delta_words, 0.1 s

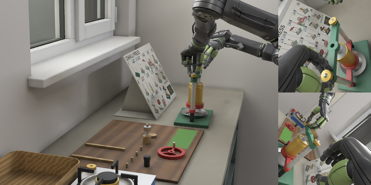R 305 381 2002, -44 80 -41, -36 -58 -73, 30, tips 15 25 124, 21 69 125, 4 70 125, -12 70 122, -28 72 109. L 226 373 1734, -2 100 -1, 28 0 -96, 19, tips 16 -27 125, 24 -61 126, 6 -62 125, -10 -41 58, -21 -40 53. Base. Camera 588, 1 25 97, 100 -2 0

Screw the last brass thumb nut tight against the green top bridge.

R right 0 open 1t500500500i500501500m500500500l500500500 L left 1 cw 15 close 15t500486496i498509497m500507497r499499498l500500499 B500500500
